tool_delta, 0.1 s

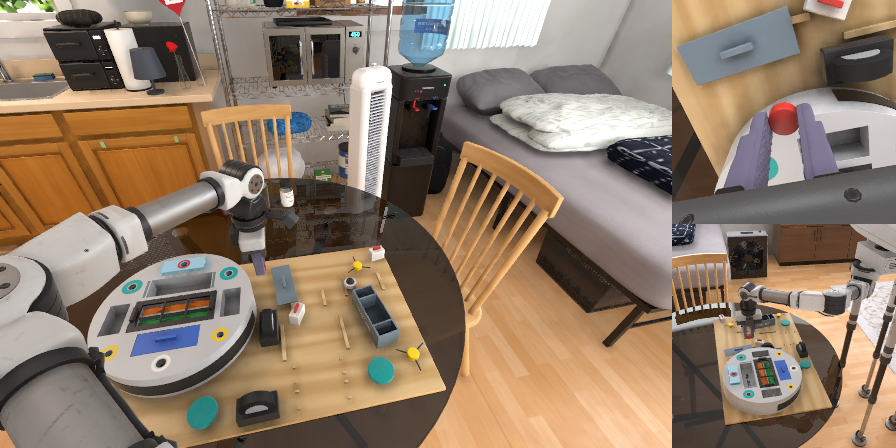R -174 514 508, 1 100 0, 20 0 -98, 21. Base. Camera 655, 0 61 79, 100 0 0

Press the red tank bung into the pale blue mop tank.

R446474501500500500479 B500500500
